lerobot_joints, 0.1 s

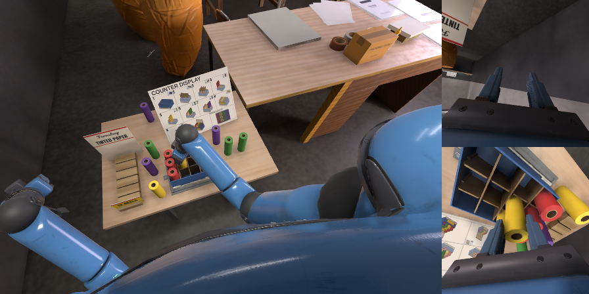R joints -25 12 98 6 -94 -18, 511 11 1023, 21 21 -96, -69 72 1, 40. L joints 32 -3 133 0 -78 0, 474 458 1189, 68 41 -60, -52 86 0, 47. Torso joints 845. Base. Camera 93 -23 1755, 48 -17 -86, -34 -94 0
{"right_j1.pos": -25.1, "right_j2.pos": 12.4, "right_j3.pos": 97.7, "right_j4.pos": 5.8, "right_j5.pos": -93.8, "right_j6.pos": -17.5, "right_grip.pos": 43, "left_j1.pos": 31.8, "left_j2.pos": -2.7, "left_j3.pos": 133.4, "left_j4.pos": 0.5, "left_j5.pos": -77.8, "left_j6.pos": -0.5, "left_grip.pos": 50, "t1.pos": 844.7, "forward.pos": 0.0, "left.pos": 0.0, "turn_left.pos": 0.0}

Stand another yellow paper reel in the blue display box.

{"right_j1.pos": -25.0, "right_j2.pos": 11.3, "right_j3.pos": 93.6, "right_j4.pos": 5.7, "right_j5.pos": -88.5, "right_j6.pos": -18.1, "right_grip.pos": 32, "left_j1.pos": 31.8, "left_j2.pos": -2.7, "left_j3.pos": 133.4, "left_j4.pos": 0.5, "left_j5.pos": -77.7, "left_j6.pos": -0.5, "left_grip.pos": 50, "t1.pos": 844.8, "forward.pos": 0.0, "left.pos": 0.1, "turn_left.pos": 0.0}
